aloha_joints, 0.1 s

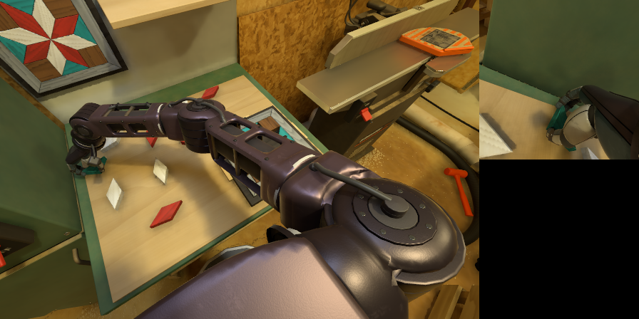R joints 72 -4 -83 51 80 -49 -15, 564 174 27, 0 0 -100, 41 91 0, 38, tips 13 25 104, 20 74 105, 4 77 105, -8 34 56, -18 33 50. Torso joints 559. Base. Head -32 58. Camera 110 -37 525, 45 -28 -85, -53 -85 0
[1.259, -0.063, -1.456, 0.890, 1.404, -0.849, -0.263, 0.47, 0.013, 0.025, 0.104, 0.020, 0.074, 0.105, 0.004, 0.077, 0.105, -0.008, 0.034, 0.056, -0.018, 0.033, 0.050, 0.559, 0.000, 0.000, 0.000, -0.557, 1.013]

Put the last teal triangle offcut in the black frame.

[1.278, -0.055, -1.450, 0.915, 1.403, -0.868, -0.242, 0.28, 0.013, 0.033, 0.103, 0.020, 0.074, 0.105, 0.005, 0.072, 0.105, -0.008, 0.034, 0.056, -0.017, 0.033, 0.050, 0.559, 0.000, 0.000, 0.000, -0.557, 1.013]
